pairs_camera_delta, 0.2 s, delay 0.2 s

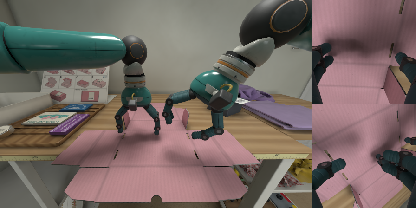R 65 60 265, -45 76 46, -83 -55 8, 57, tips 0 -38 136, 12 36 137, -12 37 137. L -59 84 354, 0 93 37, -100 0 -1, 105, tips 0 62 145, 12 -61 147, -12 -60 147. Base. Head 0 22. Camera 242, 0 -93 -37

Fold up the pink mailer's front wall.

R: position x=+1 y=+43 z=-48 rotation rx=-2.3 ry=+22.3 rz=+6.6 grip=-1 thumb thumb_x=+0 thumb_y=+0 thumb_z=+0 index index_x=+0 index_y=+0 index_z=+0 middle middle_x=+0 middle_y=+0 middle_z=+0 | L: position x=+0 y=+1 z=+0 grip=+1 thumb thumb_x=+0 thumb_y=-1 thumb_z=+0 index index_x=+0 index_y=-1 index_z=+0 middle middle_x=+0 middle_y=+0 middle_z=+0 | base forward=+0 left=+0 turn_left=+0.0 | head pan=+0.1 tilt=+0.0
